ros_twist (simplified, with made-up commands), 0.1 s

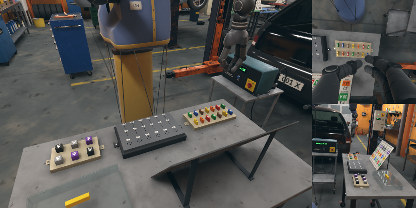R 663 237 277, 0 4 -100, 2 100 4, 4, tips 0 -16 173, 15 11 176, -15 11 176. Base. Camera 1257 -403 620, -75 33 -57, 40 92 0

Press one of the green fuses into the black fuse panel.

twist: {linear: {x: -0.035, y: 0.068, z: -0.150}, angular: {x: 0.00, y: 0.00, z: 0.00}}
gripper: {position: 0.002}
thumb: {thumb_x: 0.000, thumb_y: 0.000, thumb_z: 0.000}
index: {index_x: 0.000, index_y: 0.000, index_z: 0.000}
middle: {middle_x: 0.000, middle_y: 0.000, middle_z: 0.000}
cmd_vel: {linear: {x: 0.000, y: 0.000}, angular: {z: 0.00}}
